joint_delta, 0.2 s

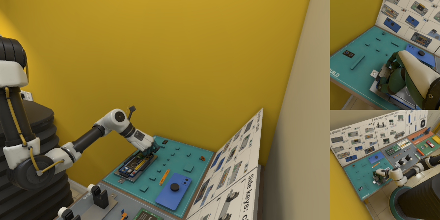R joints -11 17 112 -17 -78 91, 385 -386 32, 34 10 -93, 23 -97 -2, 19, tips 17 23 107, 17 69 108, 6 45 64, -10 42 58, -22 41 52. Torso joints 428. Base. Camera -161 -843 521, 77 52 -37, 56 -83 1

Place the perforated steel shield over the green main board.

R472464519468509489485t500502499i500495499m500500500r500499501l500500500 B500500500
